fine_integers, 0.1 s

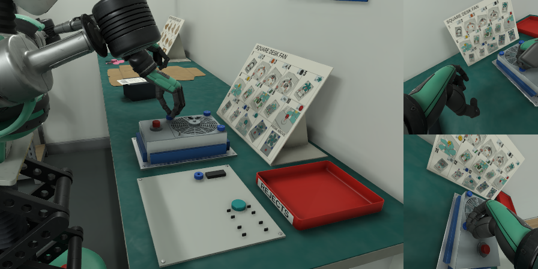R 480 36 94, 1 1 -100, 96 -29 0, 0, tips 16 45 121, 21 57 124, 4 58 124, -12 59 122, -27 60 109. L 465 244 170, -3 -30 -95, -100 10 0, 31, tips 16 -15 107, 16 -78 107, 6 -43 74, -10 -40 66, -22 -39 59. Base. Camera 288 -856 433, 29 86 -42, 95 -31 2
48009,3582,9395,-25219,-18698,-135,0,1595,4526,12104,2070,5667,12439,425,5810,12393,-1246,5870,12174,-2713,6042,10924,46503,24429,17018,19479,-21433,3013,3051,1611,-1520,10712,1587,-7832,10740,619,-4310,7384,-987,-3996,6596,-2166,-3893,5947,0,0,0

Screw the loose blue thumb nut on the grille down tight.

47705,3628,8012,-25942,-17540,52,0,1722,5519,11677,2077,4737,12140,412,5502,12309,-1247,5883,12174,-2709,6027,10925,46539,24444,16965,19477,-21427,3006,3038,1540,-1508,10744,1577,-7819,10736,621,-4333,7357,-989,-4000,6607,-2147,-3893,5953,-2,-2,0
